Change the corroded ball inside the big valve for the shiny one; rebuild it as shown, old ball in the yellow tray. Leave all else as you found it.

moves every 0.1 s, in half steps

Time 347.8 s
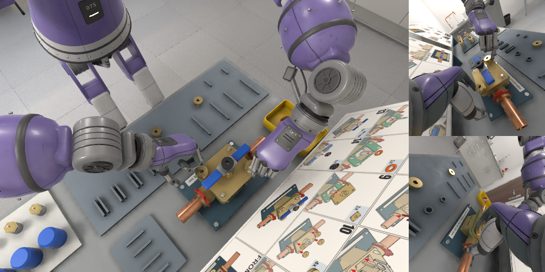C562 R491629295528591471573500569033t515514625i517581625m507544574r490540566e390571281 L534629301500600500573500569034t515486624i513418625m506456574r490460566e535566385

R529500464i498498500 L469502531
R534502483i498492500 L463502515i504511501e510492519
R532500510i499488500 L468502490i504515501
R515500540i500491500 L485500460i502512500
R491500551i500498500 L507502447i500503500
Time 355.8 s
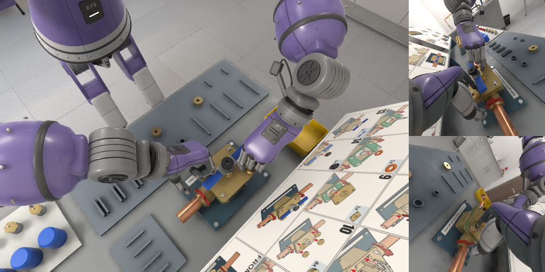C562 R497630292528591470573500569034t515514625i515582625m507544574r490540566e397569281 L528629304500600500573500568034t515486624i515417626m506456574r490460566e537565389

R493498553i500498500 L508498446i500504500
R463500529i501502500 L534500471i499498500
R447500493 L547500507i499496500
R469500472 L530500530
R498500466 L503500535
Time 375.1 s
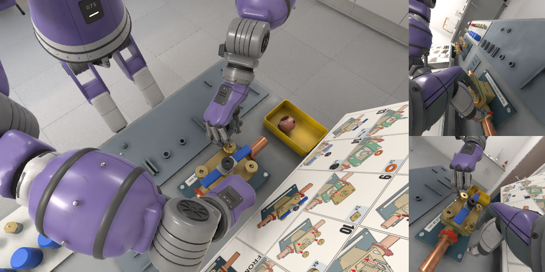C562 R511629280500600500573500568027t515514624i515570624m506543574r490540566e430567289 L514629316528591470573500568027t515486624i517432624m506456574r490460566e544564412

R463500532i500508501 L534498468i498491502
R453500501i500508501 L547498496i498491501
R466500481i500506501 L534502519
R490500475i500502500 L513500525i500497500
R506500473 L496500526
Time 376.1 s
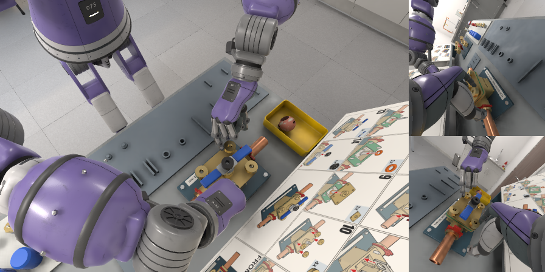C562 R507628276500600500573499568038t515514624i514589625m506543574r490540566e426567287 L518628319528591470573501568039t515486624i515409625m506456574r490460566e545562416

R517502499i502482499 L486502504i501522499
R531502525i502489499 L473502476i500517498
R526500543i501496500 L477502457
R505498545i500501500e479492487 L495498452i499496501
R489498530i500508501e474490484 L508498467i498490502e497492470
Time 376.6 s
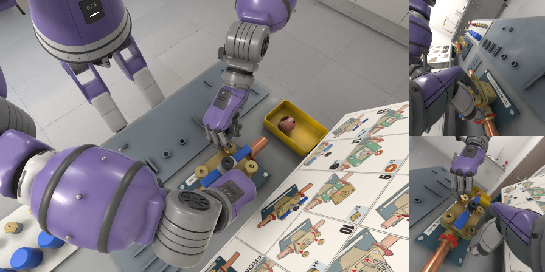C562 R511628282500600500573500568027t515514624i516569624m506543574r490540566e428567288 L514629313528591470573500568027t515486624i517432624m506456574r490460566e544564410

R489498512i500509501 L508498488i498489501
Ri500507501 Li499492500
Ri500504500
L500500500
hold
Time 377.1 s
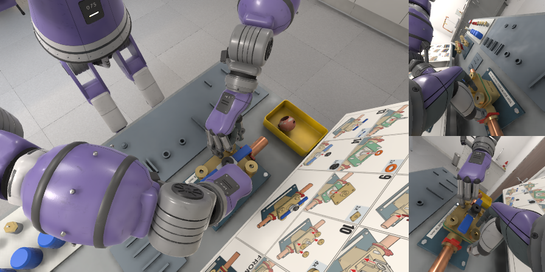C562 R510628284500600500573500568032t515514624i515579625m506543574r490540566e426566287 L515628312528591470573500568032t515486624i515421625m506456574r490460566e544563408

hold
R493500502 L508500500
R480502504 L520502496
R470504500 L530502500
R467502489 L532500510
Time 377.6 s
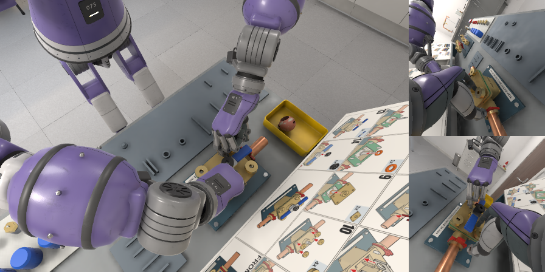C562 R506629284500600500573500568032t515514624i515579625m506543574r490540566e422566285 L518629312528591470573500568033t515486624i515421625m506456574r490460566e544563409

R476500481 L524500519
R493500478 L507500522
R504502474i499496500 L496502526
R510502471i498493500 L489502528i502508500
R513500471i498488500 L484502526i503514501
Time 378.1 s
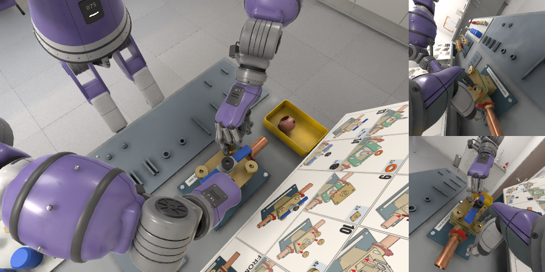C562 R505629279500600501572499569039t515514624i516592625m506543574r490540566e423567285 L520629317528591470573501569039t515486624i513407624m506456574r490460566e545562414

R511500472i498483500 L487502526i504519501
R509502475i499480500 L491502525i503522500
R507502480i501479499 L494502519i502523499
R516502501i502483499 L486504501i501520498
R531502528 L475502474i500515498
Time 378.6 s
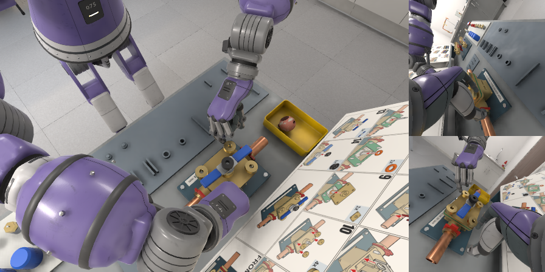C562 R508629275500600500573500568028t515514624i515571625m506543574r490540566e429567288 L516629320528591470573500568030t515486624i517427625m506456574r490460566e545563417

R522502544i501502500 L483502456i500506499e496502451
R491500551i500506501e462494479 L510500447i499492502
R462500530i500508501e442490472 L534498466i498488502
R453500501i500506501 L545498498i498490501
R466500481i500504500 L535500521i499495500
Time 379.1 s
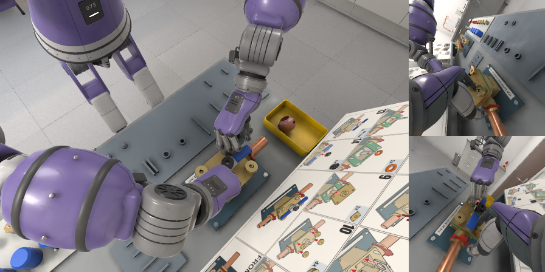C562 R504629283500600500573500568033t515514624i515580626m506543574r490540566e421566284 L521629313528591470573500568033t515486624i515420626m506456574r490460566e544562409

R490500475 L511502526i500499500
R506500473 L496502526
R511500470i499494500 L487502526i502508500
R513500471i498489500 L486502528i504513500
R511500472i498484500 L487502526i504517500
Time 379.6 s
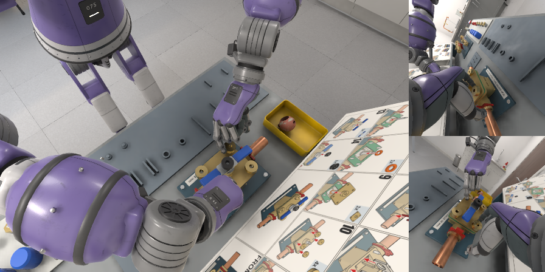C562 R506629278500600501573499569039t515514624i515592625m506543574r490540566e424567286 L519629318528591470573501568039t515486624i514407625m506456574r490460566e545562415

R509500475i499480499 L490502523i503521500
R507502480i500479499 L494502519i501522499
R517502499i502482499 L487502499i500519498
R531502525 L473502473i500515498
R522500544i501498500 L482502454
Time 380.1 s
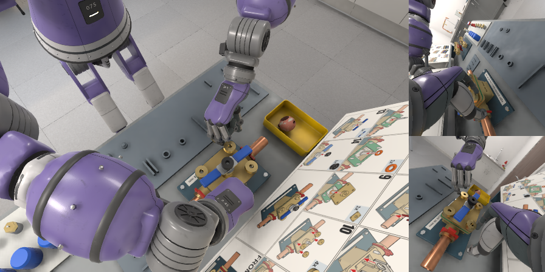C562 R511629279500600500573500568027t515514624i515569624m506543574r490540566e430567289 L513629317528591470573500568027t515486624i517432624m506456574r490460566e544563414

R490500550i500504501e461494481 L510500450i499497501
R462500533i500508501e442492472 L535498467i499490502
R453500504i500508501e445494477 L548498497i498490501
R468502482 L534502519
R490500475i500502500 L511500526
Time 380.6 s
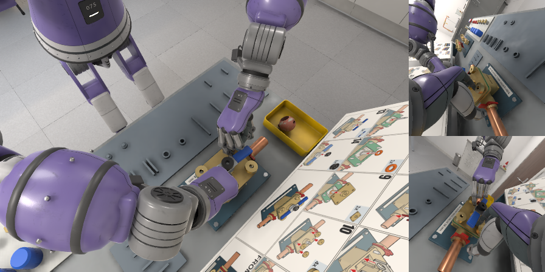C562 R504629282500600500573500568034t515514624i516583626m506543574r490540566e420566284 L521629314528591470573500568035t515486624i514416625m506456574r490460566e544562411

R504500471i499498500 L496502526e504492522
R510500471 L490502526i502508500
R514500470i498490500 L484502526i504513501
R511500472i498484499 L484502526i505518501
R507500477i499481499 L489502525i504521501
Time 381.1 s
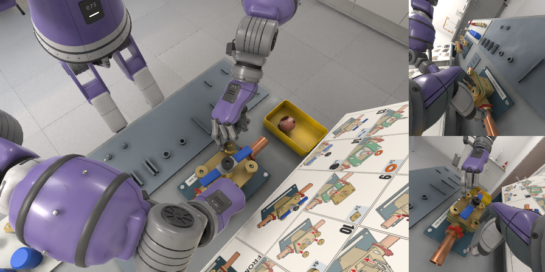C562 R507629277500600501573499569038t515514624i514590625m506543574r490540566e426567286 L518629318528591470573501568039t515486624i515408625m506456574r490460566e545562415

R506502481i501480499 L493502520i502523500
R517502499i502483499 L486502501i500520498
R531500525i502489499 L473502473i500515498
R522500544i501496500 L483502456
R490500550i500502501 L510500450i499498500
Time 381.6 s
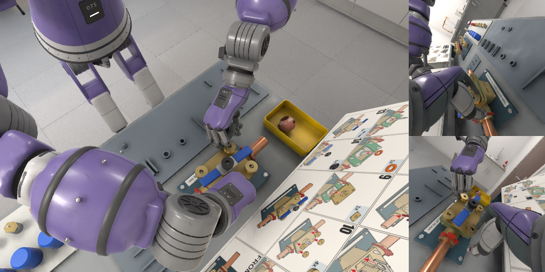C562 R511629280500600500573500568027t515514624i515569624m506543574r490540566e430567288 L514629316528591470573500568026t515486624i517433624m506456574r490460566e544563411

R463500532i500508501e443494473 L534498468i498491501
R453500501i500508501e448492477 L547498496i498491501
R468500482i500506501 L534500519i499492501
R489502474i500503500 L514500526
R504502471 L496502526
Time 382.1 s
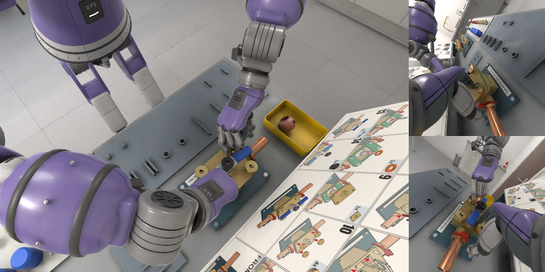C562 R504629281500600501573500569036t515514624i517587626m506543574r490540566e420567284 L521629315528591470573500568037t515486624i513412625m506456574r490460566e544562412

R510500471i499494500 L490502526i502507500
R513500471i498489500 L484502526i503512500
R511502472i498484500 L486502525i504516500e502494518
R509502475i498480500 L490502523i503521500e502492515
R507502480i500479499 L493502520i502522499
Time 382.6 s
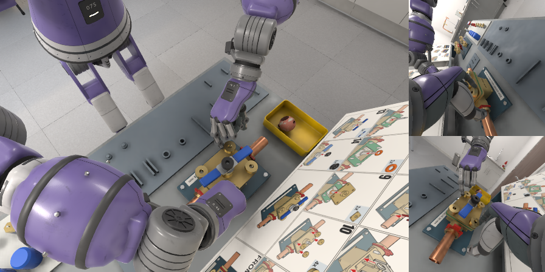C562 R507629275500600500573500568034t515514624i513583625m506543574r490540566e427567287 L517629320528591470573500568035t515486624i516415625m506456574r490460566e545562416

R517502499i502482499 L486502501i501520499
R533500527i502489499 L472500475i500516498
R522500544i501496500 L482500454
R490500550i500501500 L510500447i499497501
R462500530i500508501e442492472 L534500468i499490502
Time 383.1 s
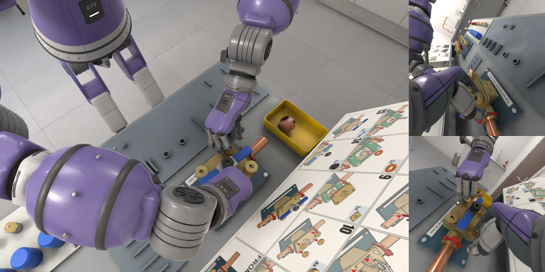C562 R509629284500600500573500568028t515514624i515571625m506543574r490540566e427568287 L516629312528591470573500568028t515486624i516429625m506456574r490460566e544563409

R453500501i500509501 L547500499i498491501
R469500480i500508501 L534500519i499494500
R490500475i500504500 L513500525
R503502473 L496500526
R510500471i498495500 L489502528
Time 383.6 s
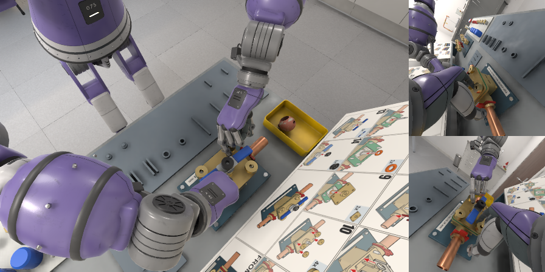C562 R504629280500600501573499569038t515514624i517591625m506543574r490540566e421567285 L521629316528591470573500569038t515486624i512409625m506456574r490460566e545562413

R513500471i498490500 L483502528i503512501
R513500474i498484500 L484500526i504518501
R510502477i499481500 L490500523i504521501
R507502480i501480499 L493502520i502523500e501494514
R517502499i502483499 L487504502i501521498e500498494
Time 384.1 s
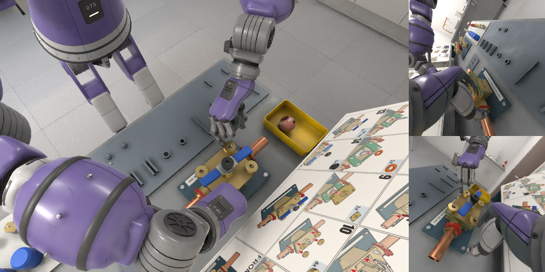C562 R507629275500600500573500568033t515514624i514579625m506543574r490540566e428567288 L517629321528591470573500568034t515486624i517418626m506456574r490460566e545562417

R533500527 L473502476i500516498e497506468
R526498543i500499500 L477500457
R505494545i500503501 L496494453i499497500
R489494530i500507501 L508494467i499490501
R489498515i500507501 L508496485i499489501
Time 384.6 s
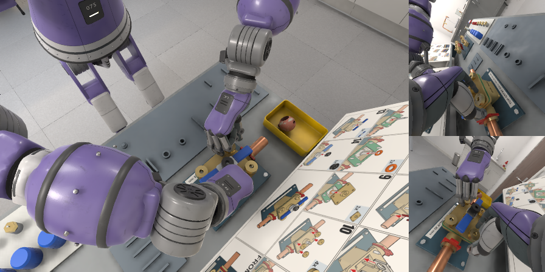C562 R510629284500600500573500568030t515514624i515576625m506543574r490540566e427567287 L514629312528591470573500568030t515486624i516426625m506456574r490460566e544563408

R496500502 L503500500
hold
hold
hold
hold
R497500500 L503500500
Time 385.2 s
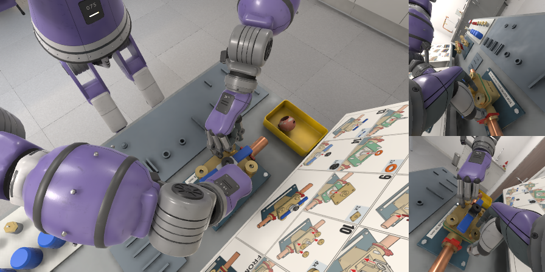C562 R510629284500600500573500568032t515514624i515579626m506543574r490540566e426567287 L515629312528591470573500568032t515486624i515421625m506456574r490460566e544562408

R487500502 L513502498
R475502504e471492487 L524504497
R467502497 L531504504
R471500485 L529502513
R485500478 L517502520
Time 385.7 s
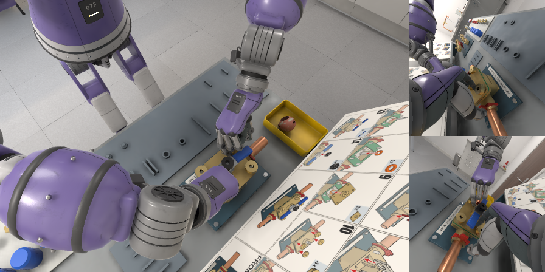C562 R504629282500600500573500568034t515514624i515582626m506543574r490540566e420566284 L521629313528591470573500568034t515486624i515418625m506456574r490460566e544562410

R500500476 L503500524i500501500
R510500474 L493502526
R513500471i498492499 L487502526i502510500
R513500471i498487499 L486502525i503515500
R508500473i498483499 L489500525i503519500
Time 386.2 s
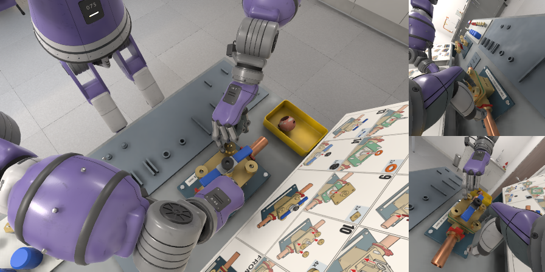C562 R506629278500600501573499569038t515514624i515591625m506543574r490540566e425567286 L518629318528591470573501568039t515486624i514408625m506456574r490460566e545562415

R507500477i500480499 L493502523i502521500
R509500487i501480499 L492502515i501522499
R523500510i502485499 L481502488i500518499
R532500534 L473502465e496504456
R511500548i501498501 L493502451i500504500
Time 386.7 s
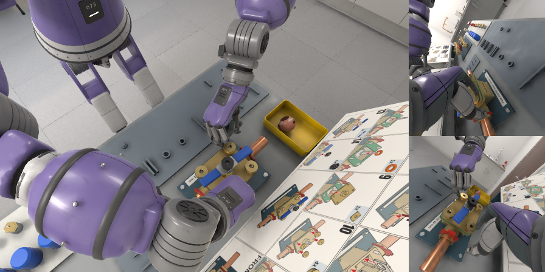C562 R511629280500600500573500568027t515514624i515569624m506543574r490540566e430567289 L513630316528591470573500568026t515486624i516433624m506456574r490460566e544563413

R478500548i501503501e450492474 L522500452i499495501
R457500521i500508501 L540498479i499491501
R456500492i500508501 L544498508i499492500
R476500476 L527500524i499494500
R497500473i500502500 L506500527i500498500
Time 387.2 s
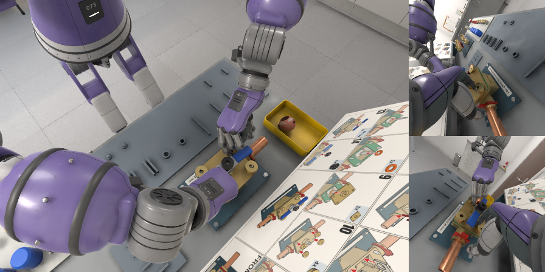C562 R504629282500600500573500568034t515514624i516583626m506543574r490540566e420566284 L521629314528591470573500568034t515486624i514417625m506456574r490460566e544562411

R508500473i499497500 L493502526
R511500470i498494499 L487502526i502508500
R513500471i498488500 L483502528i504514500
R510500474i498483500 L484502526i504518500
R509500478i499480500 L490502523i503521500
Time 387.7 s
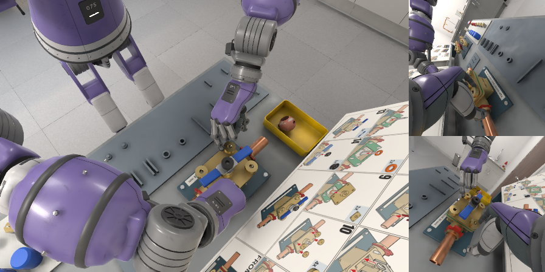C562 R507629276500600500573500568036t515514624i513587625m506543574r490540566e426567286 L517629319528591470573501568037t515486624i516412625m506456574r490460566e545562415

R509500487i501480499 L492502515i502521499
R522502509i502485499 L480502490i501518499
R532500534 L471502466i500514499e495504458
R512500549 L492502452
R478500548i500504500e452492476 L522498452i499493501
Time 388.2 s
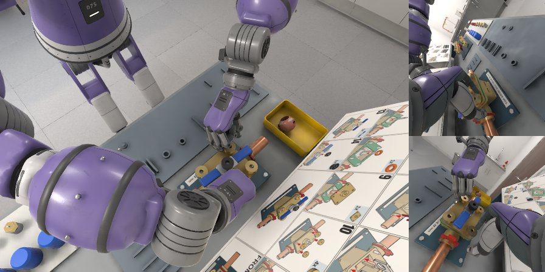C562 R510629282500600500573500568027t515514624i515570624m506543574r490540566e429567288 L514630313528591470573500568027t515486624i517431625m506456574r490460566e544562410

R456502519i500508501 L541498478i499490501
R456500492i500508501 L544498508i499491500
R476498479i500505501 L525502526i499495500
R496500475i500501500 L503502527
R508500473 L491502525
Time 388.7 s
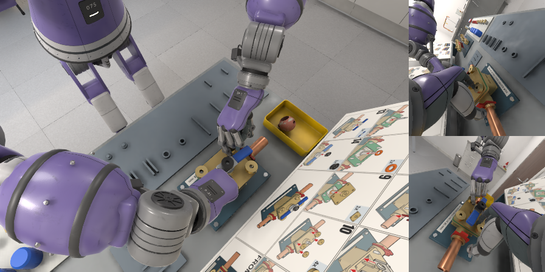C562 R504629281500600501573500569036t515514624i517587626m506543574r490540566e420566284 L521629315528591470573500569037t515486624i513412625m506456574r490460566e545561412

R513500471i498494499 L487502526i502509500
R513500471i498488500 L484502526i504513500
R511500472i498484500 L484502526i504518501
R507500477i499480500 L487502526i505522501
R509500487i501481499 L490502518i503523500
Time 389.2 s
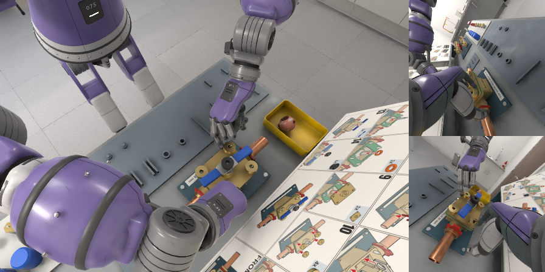C562 R507629275500600500573500568033t515514624i513580625m506543574r490540566e427567287 L517629320528591470573500568034t515486624i516417626m506456574r490460566e545562416

R522500509i502484499 L481502491i501520498
R533500535 L473502465i500513498e495504458
R512502549i501498500 L492500449i500505499
R478502545i500504501e452494476 L522498452i499497501
R457500521i500508501e442492472 L541500478i498494501
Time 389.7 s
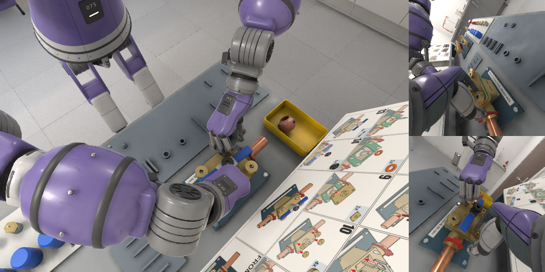C562 R508629284500600500573500568029t515514624i515572625m506543574r490540566e426566286 L517630311528591470573500568028t515486624i517430625m506456574r490460566e544562408

R457498491i500508501 L544500508i498494500
R475498477i500505500 L528500525i499493500
R496502475 L504502528i500496500
R508502473 L490502526
R511500470i498492500 L484502526i502507500
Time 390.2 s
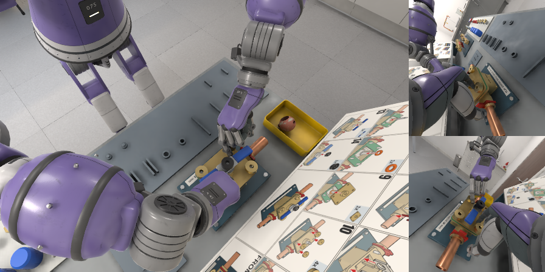C562 R505629280500600501572499569037t515514624i518589625m506543574r490540566e422567285 L521629315528591469572501569038t515486624i512411625m506456574r490460566e545561413

R513500471i498488500 L480504528i504511501
R511500472i498484500 L480506531i505516501
R509500475i498480499 L480506531i505521501
R508500485i500480499 L487504521i504523500
R522500509i502484499 L480502493i501521498
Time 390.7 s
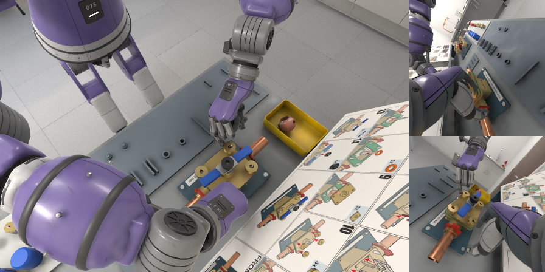C562 R508629275500600500573500568030t515514624i514574625m506543574r490540566e428567288 L516630320528591470573500568031t515486624i517424626m506456574r490460566e545562416

R534500534 L473502465i500514498e495504458
R521496546i501497500 L489500450e494498449
R495494541i500505501 L520498451i499497501
R487496523i500509501 L541500481i498495501
R493496507 L543500509i498495501
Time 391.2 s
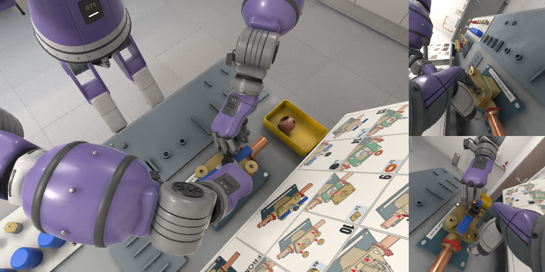C562 R510628284500600500573500568031t515514624i516576625m506543574r490540566e426566287 L519630311528591470573500568029t515486624i516427625m506456574r490460566e544561408

Ri500505500 L525500526i499493500
L506500527i500496500
L492502527
L486502528i502506500
L483502528i503510500
